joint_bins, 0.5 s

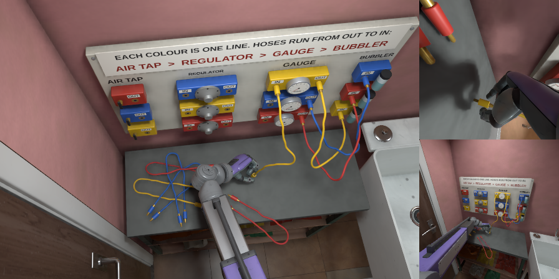R joints -6 73 165 -61 -77 42, 682 -116 38, -40 -62 -67, 82 -57 4, 8, tips 15 28 122, 15 66 123, 7 36 86, -8 31 78, -18 32 70. Torso joints 686. Base. Camera 327 128 1277, 38 -9 -92, -24 -97 0

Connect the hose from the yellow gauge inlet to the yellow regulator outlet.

128 128 128 128 128 128 0 128 133 127 129 124 127 128 128 128 128 128 128 128 128 128 128 128 128 128
